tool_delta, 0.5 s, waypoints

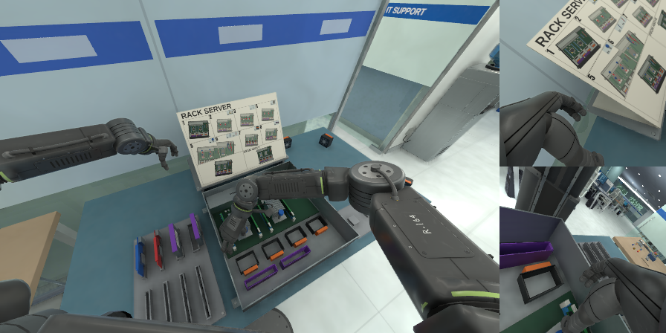R -44 566 206, 1 100 0, -60 0 -80, 55, tips 16 7 104, 20 75 105, 6 75 105, -8 34 55, -18 33 50. L -289 422 439, 0 100 1, -8 1 -100, 58, tips 13 -4 105, 20 -75 105, 6 -74 105, -8 -34 56, -18 -33 50. Base. Camera 639, 0 72 70, 100 0 0

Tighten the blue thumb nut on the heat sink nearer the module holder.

R495479502499500500514t487487495i500500500m499502500r500500500l501500499 L498500500500500500501t500500500i500500500m500500500r500500500l500500499 B500500500
